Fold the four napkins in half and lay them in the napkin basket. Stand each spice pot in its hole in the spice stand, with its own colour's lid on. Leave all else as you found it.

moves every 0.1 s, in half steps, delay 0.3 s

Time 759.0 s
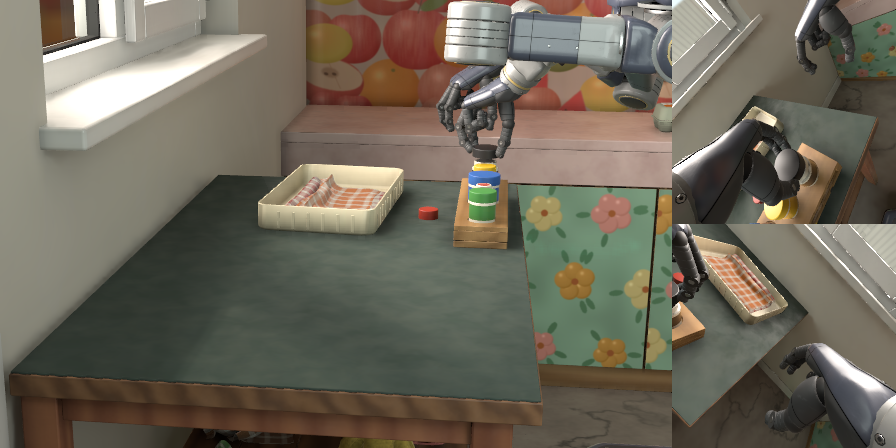C516 R572606800500600500401500489064t515507624i524586625m506586625r490540566l479539559e663590828 L572607743496600503578506437041t515483624i524427625m506427625r490457556l478458551e556548656

L501506498
L501506498
L501506498
L501506498
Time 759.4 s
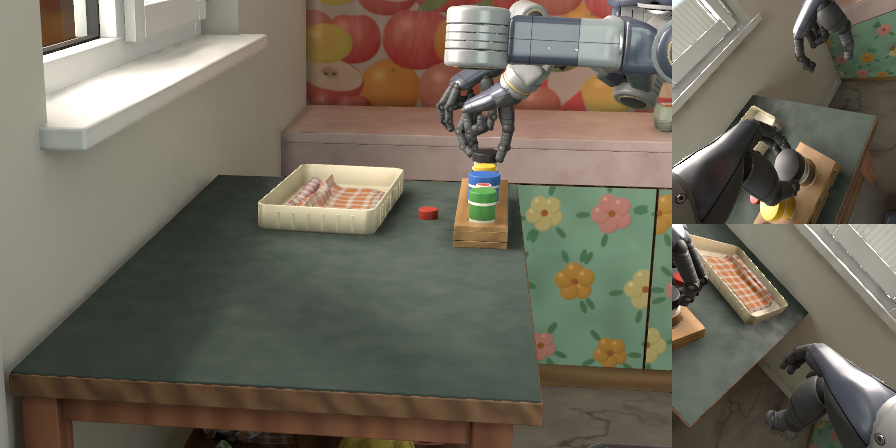C516 R572606800500600500401500489064t515507624i524586625m506586625r490540566l479539559e663590828 L572609744495600504577506437041t515483624i524427625m506427625r490457556l478458551e556549657

L504506497
L504504497e501498503
L501504498e501496503
L501504498
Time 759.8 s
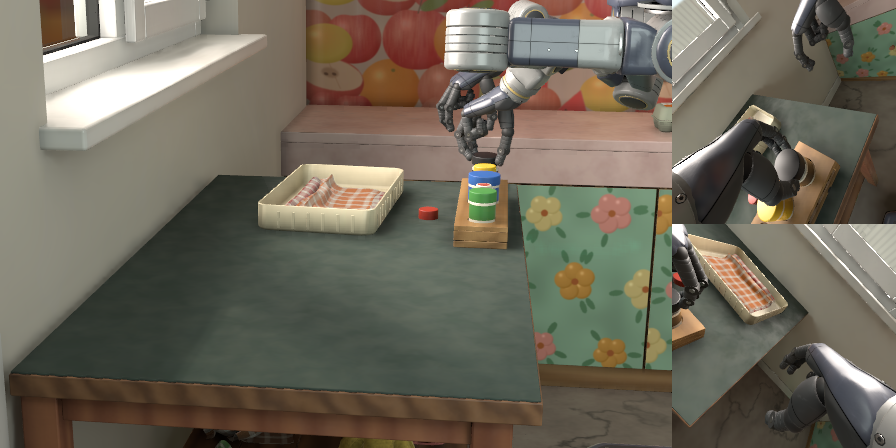C516 R572606800500600500401500489064t515507624i524586625m506586625r490540566l479539559e663590828 L572611744495600504578506437041t515483624i524427625m506427625r490457556l478458551e556550657

hold
L501502498
L501502498
L501502498
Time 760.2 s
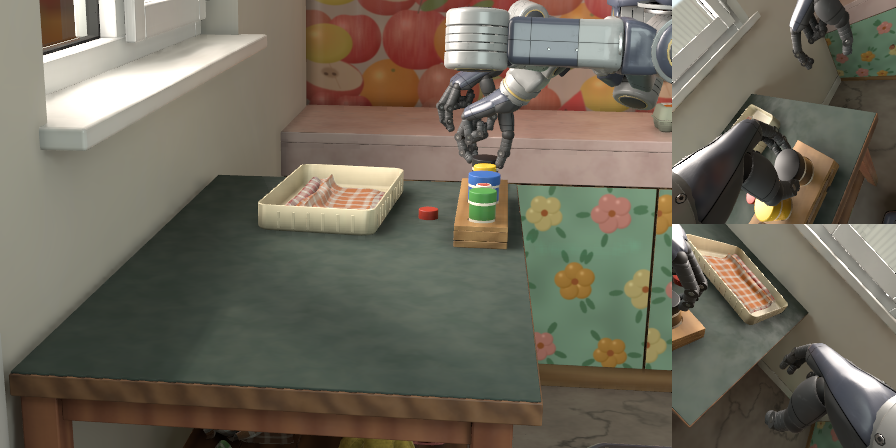C516 R572606800500600500401500488064t515507624i524586625m506586625r490540566l479539559e663590828 L572612744495600504578506437041t515483624i524427625m506427625r490457556l478458551e556550657

L501502498
hold
hold
L501504498
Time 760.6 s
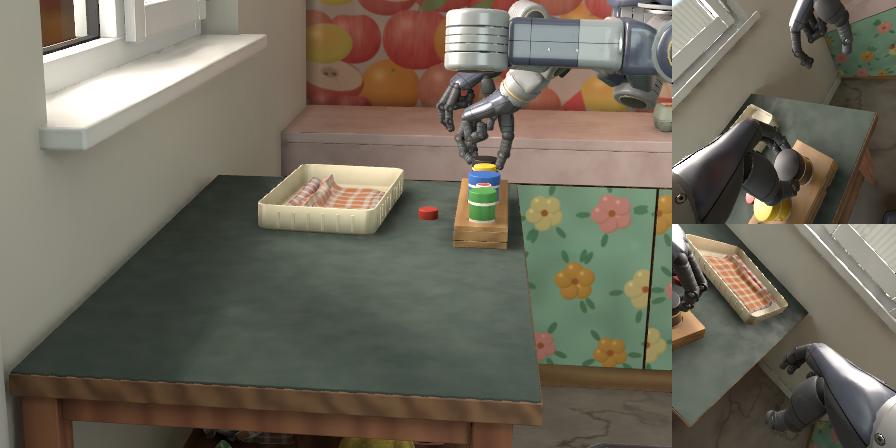C516 R572606800500600500401500489064t515507624i524586625m506586625r490540566l479539559e663590828 L572612744495600504577506437041t515483624i524427625m506427625r490457556l478458551e556551657

L501508498
hold
L501510498
hold
hold
